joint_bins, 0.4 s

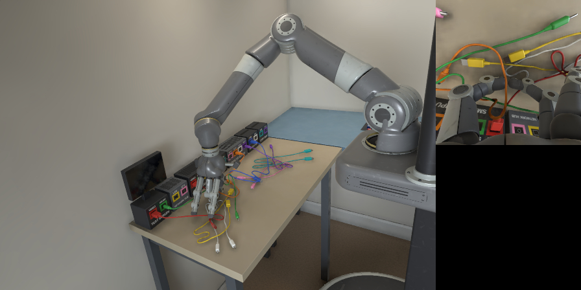R joints 9 53 44 102 -59 52 -65, 560 239 17, -2 5 -100, -32 95 5, 1, tips 0 -15 158, 30 122 160, 0 9 160, -30 125 157. Torso joints 746. Base. Camera -143 940 653, 63 -67 -40, -76 -64 -13

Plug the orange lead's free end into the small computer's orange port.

135 116 130 146 132 120 141 1 128 131 128 128 128 128 128 125 128 128 128 128 128 128 128 128
